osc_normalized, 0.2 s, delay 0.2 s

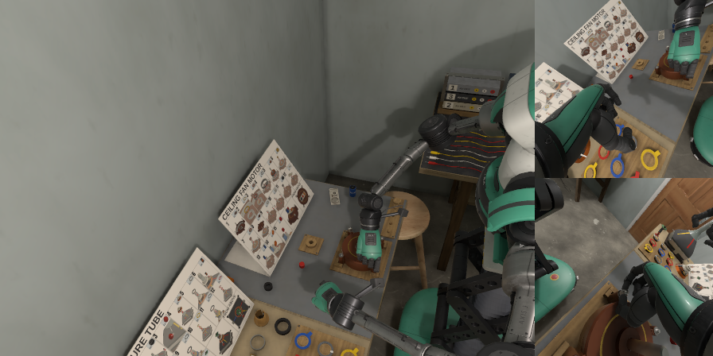R 351 74 59, -1 1 -100, -25 97 1, 2, tips 18 35 106, 20 59 108, 6 45 63, -10 43 56, -22 42 51. L 400 319 188, -11 -14 -98, -82 58 1, 31, tips 16 -15 107, 16 -78 108, 6 -44 75, -10 -40 66, -22 -39 59. Base. Camera 238 836 1235, 37 -62 -70, -91 -39 -13

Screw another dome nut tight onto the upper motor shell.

[-0.002, -0.005, 0.000, -0.013, 0.005, -0.338, 1.00, 0.000, 0.000, 0.000, 0.000, 0.000, 0.000, 0.000, 0.000, 0.000, 0.000, 0.000, 0.000, 0.000, 0.000, 0.000, 0.000, 0.000, 0.000, 0.000, 0.000, 0.000, 0.34, 0.000, 0.000, 0.000, 0.000, 0.000, 0.000, 0.000, 0.000, 0.000, 0.000, 0.000, 0.000, 0.000, 0.000, 0.000, 0.000, 0.000, 0.000]
